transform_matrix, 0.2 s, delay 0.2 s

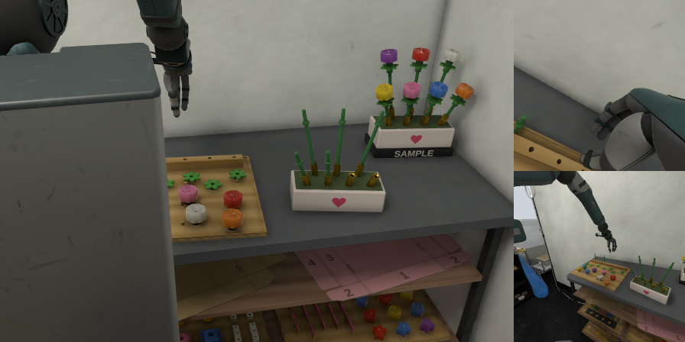R 690 -219 170, -2 1 -100, 94 -35 -2, 24, tips 16 27 124, 24 66 125, 7 67 125. Base. Camera -433 -96 669, 83 -23 -51, -26 -97 2
matrix: 0.347 0.938 -0.023 0.690 0.938 -0.347 0.007 -0.219 -0.002 -0.024 -1.000 0.170; gripper: 0.024; thumb: 0.016 0.027 0.124; index: 0.024 0.066 0.125; middle: 0.007 0.067 0.125
base: 0.000 0.000 0.000

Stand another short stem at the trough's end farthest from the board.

matrix: 0.217 0.976 0.000 0.715 0.976 -0.217 0.001 -0.133 0.001 0.000 -1.000 0.139; thumb: 0.015 0.027 0.124; middle: 0.006 0.067 0.125
